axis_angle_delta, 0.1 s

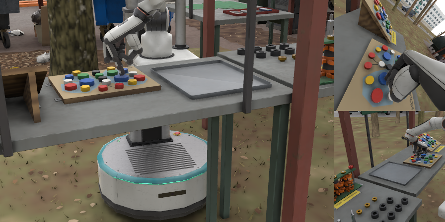R 628 -269 52, 1 -1 -100, -13 -99 1, 0, tips 30 62 114, 25 64 175, 9 62 106, -14 57 94, -31 55 85. Camera 2175 -515 483, -90 24 -35, 26 97 -1

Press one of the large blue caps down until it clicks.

position: 0.7 -1.0 1.0; rotation: 0.59 0.81 0.02 0.8; thumb: 0.0 0.1 0.0; index: -0.1 0.4 0.1; middle: 0.1 0.0 0.0; ring: 0.0 0.0 0.0; little: 0.0 0.0 0.0
